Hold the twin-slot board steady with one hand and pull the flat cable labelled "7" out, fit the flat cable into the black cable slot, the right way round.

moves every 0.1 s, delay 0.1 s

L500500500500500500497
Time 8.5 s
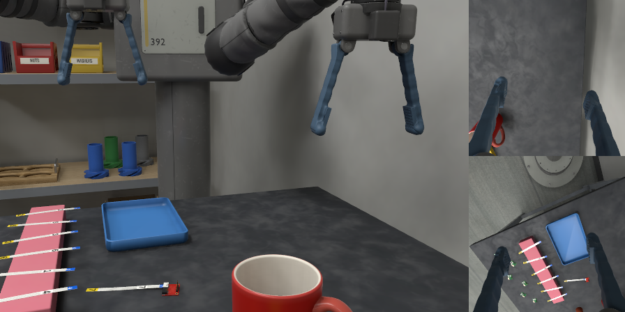C512 R438510448500600500600500508124e357464456 L544525401500600500600500509124e495494459

R500501499500500499500 L499501498500501500500
R501502497500501498491 L498503495500504500486
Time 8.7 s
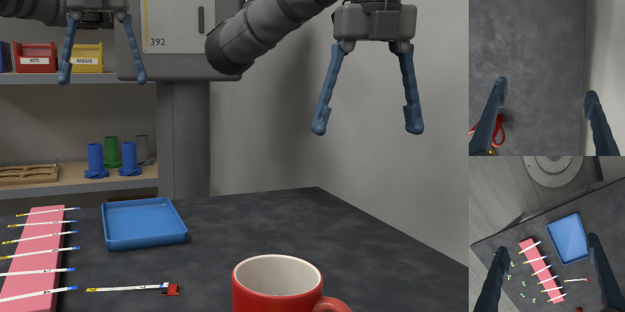C512 R438510448500600500600500508124e357464456 L544525401500600500600500509124e495494459

R502505492499502495500 L496507489499509499500e504505500
R503507486498503491488 L494511483498515498484
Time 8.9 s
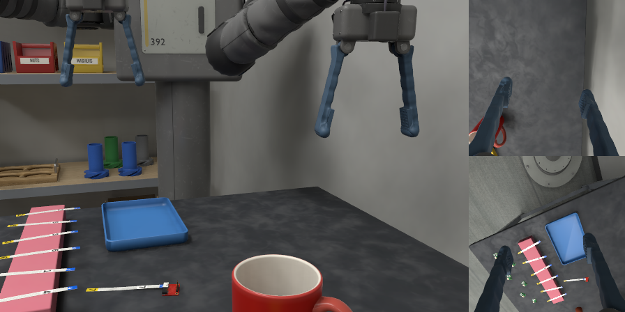C512 R438511447501600500600499508115e356464456 L544525400500600500600500506110e496494459

R504511479497504486500 L486518476497522497500
R506515474496505482487 L477523471497530497480
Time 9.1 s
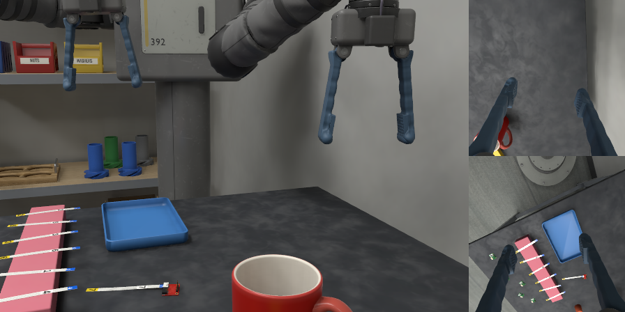C512 R438512445507600499600493506103e355466457 L543527396501600499600499497094e496495459

R507518469496506479500 L462530467496538496500
R508519466495507477488 L450534465495545495480
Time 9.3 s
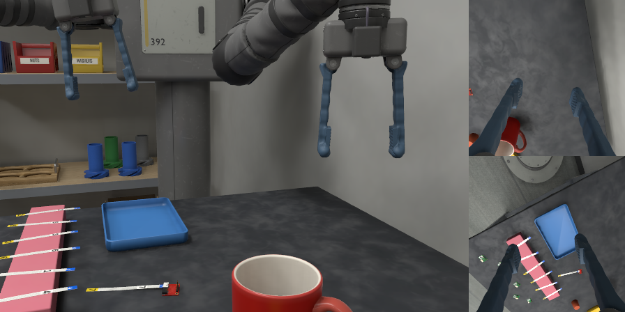C512 R440515440518598496598483504090e351472460 L538531391503600497598497479075e499498460

R508519464495508475500 L439537465494549495500e501527513
R508519464495508475487 L433537468494550495488e506527512
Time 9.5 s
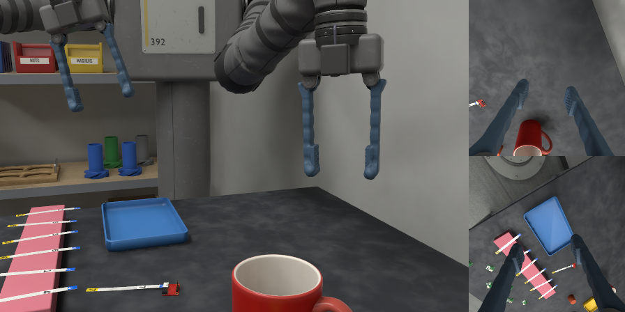C512 R441518434530595493595470500078e347479463 L530537385505600494588493454058e500502461

R508519464495508475500 L431536474495547496500e508525511
R508519463495507475488 L432533481495542496491e506521510
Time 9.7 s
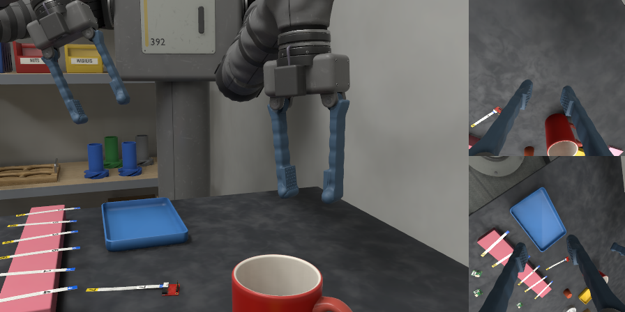C512 R442521428544589490590456497065e343487468 L519543380506599490571488430048e500507463

R507519464494507475500 L432529486495538497500e502515508
R506518465494508476493 L434526489495535498494e500511506
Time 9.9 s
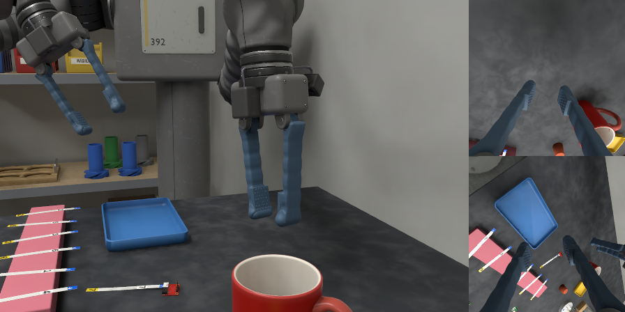C512 R444524422555582486582443494053e341494473 L507549377506599486552485416039e501510464

R506516469495507479500 L438524491496532498500e496505504
R505513473496506482500 L446521492497528499500e495501502
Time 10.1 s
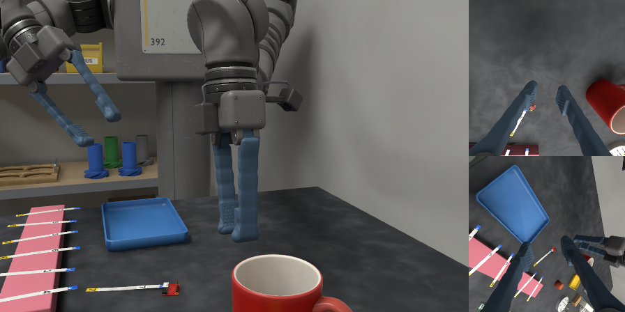C512 R445527416565573481573432493046e340501478 L496554375505598483533483407032e502512466

R504510479497505486500 L458516494497522499500e495499501
R503507486498504490500 L470510496498516500500
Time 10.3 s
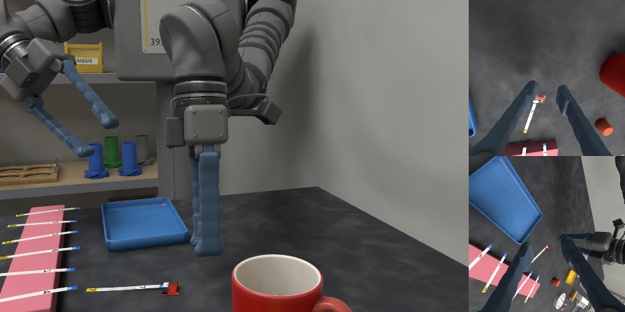C512 R446530412572566477566425492046e340506481 L487557374503598481517481403032e501512466

R501504492 L482505497498509500500
R501502497499501497497 L491502498499504501497
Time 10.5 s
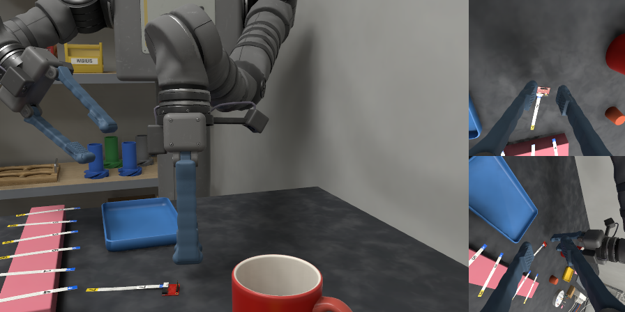C512 R446531409575561475561422491046e340509483 L482559373502598480509480402032e500511466

R500500498
hold
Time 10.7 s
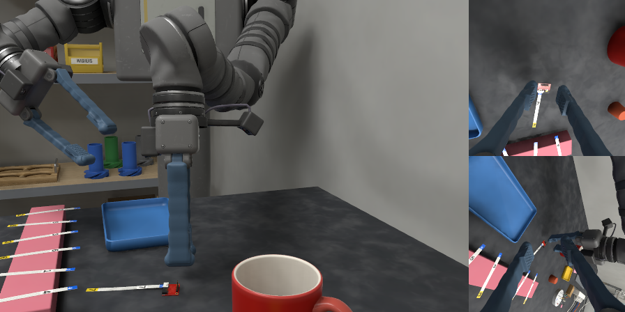C512 R446531409576560474560421491046e340510484 L481559373502598480507480402032e499511466

hold
hold
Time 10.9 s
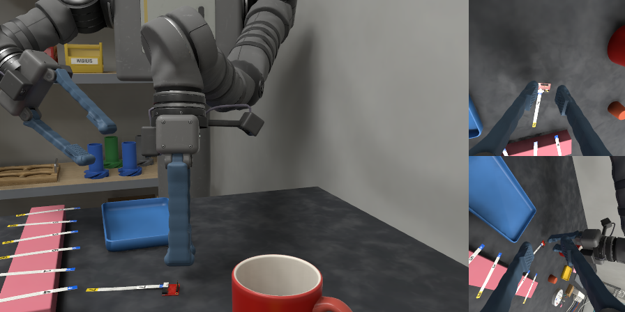C512 R446531409576560474560420492045e340511484 L481559373501598480507479402029e499511466

hold
hold
L499501495498500499500
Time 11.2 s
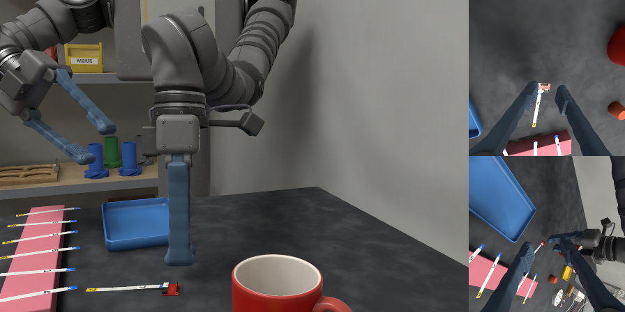C512 R446531409576560474560420492043e340511484 L481559373501598479507479402029e499511466

L497501490497500499500
L495503482495500499500
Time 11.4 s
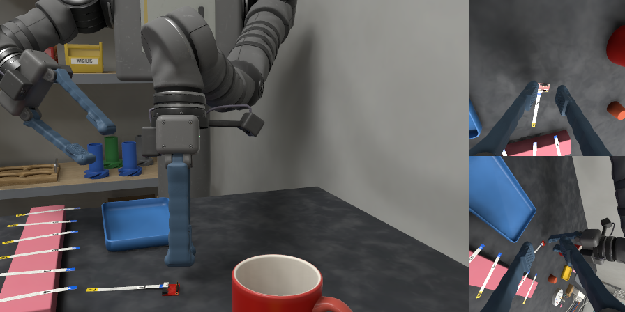C512 R446531409576560474560420492043e340511484 L481560372502598478507478403029e499511466

L494504476493500500500
L493507473492500500500
